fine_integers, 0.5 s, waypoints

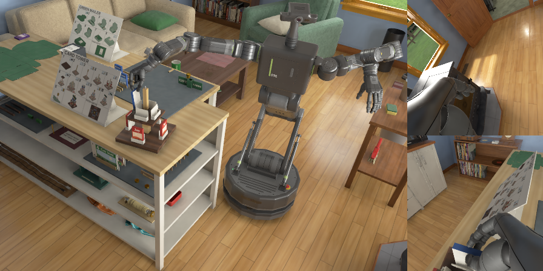R 625 -599 253, 57 13 -81, 1 -99 -15, 8, tips 15 33 125, 23 55 125, 6 56 125, -11 43 56, -22 41 51. L 276 428 293, 0 0 -100, -86 -51 0, 96, tips 15 12 123, 21 -106 124, 4 -106 125, -13 -107 122, -28 -104 102. Base. Camera 1966 259 1183, -75 -27 -60, -39 92 7
62506,-59911,25285,-28539,513,-8995,752,1480,3306,12455,2302,5535,12503,625,5583,12483,-1052,4291,5592,-2189,4147,5116,27646,42835,29255,27237,-15617,15,9600,1503,1200,12308,2111,-10566,12424,402,-10620,12530,-1255,-10691,12154,-2815,-10437,10222,0,0,0

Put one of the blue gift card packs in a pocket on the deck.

62316,-59779,24146,-28560,531,-8970,0,1625,4524,12119,2196,4939,12280,585,5013,12210,-1074,4319,5550,-2111,4056,5201,27653,42829,29256,27241,-15623,21,9600,1502,1199,12308,2111,-10566,12424,402,-10619,12530,-1256,-10691,12154,-2815,-10436,10223,-17,-20,0
